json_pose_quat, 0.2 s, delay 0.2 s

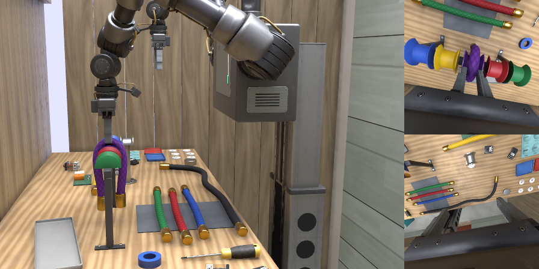R 308 -386 1264, 0 0 -100, 0 -100 0, 110. L 484 50 1069, 0 0 -100, -1 100 0, 23. Base. Camera 419 1369 1317, -16 -97 -18, -99 16 1
{"right": {"position": [0.308, -0.386, 1.264], "rotation": [0.000, -1.000, 0.000, 0.000], "gripper": 0.110}, "left": {"position": [0.484, 0.050, 1.069], "rotation": [0.001, 0.004, -1.000, 0.000], "gripper": 0.023}, "base": [0.000, 0.000, 0.000]}

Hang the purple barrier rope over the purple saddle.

{"right": {"position": [0.307, -0.386, 1.264]}, "left": {"position": [0.484, 0.051, 1.065], "rotation": [0.000, 0.004, -1.000, 0.001], "gripper": 0.000}}
